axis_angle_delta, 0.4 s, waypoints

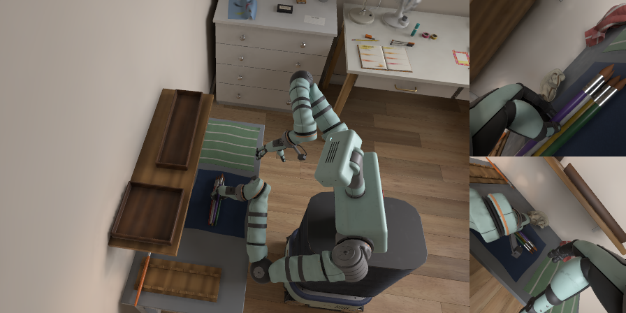R 428 -125 994, 0 0 -100, 100 0 0, 81, tips 13 -10 103, 18 89 104, 3 90 105. L 617 -11 839, 38 0 -93, -93 1 -38, 7, tips 13 -29 104, 18 -48 105, 3 -49 105. Base. Camera 523 629 2111, 3 -55 -83, -99 -12 4

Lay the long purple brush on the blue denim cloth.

right position: 0.0 0.0 0.0; rotation: -1.00 -0.06 0.03 0.1
left position: -0.1 0.0 -0.9; rotation: 0.04 0.04 1.00 1.2; gripper: 0.0; thumb: 0.1 -1.1 -0.3; index: -0.1 0.6 -0.2; middle: 0.0 0.3 -0.1
base: 0.0 0.0 0.0
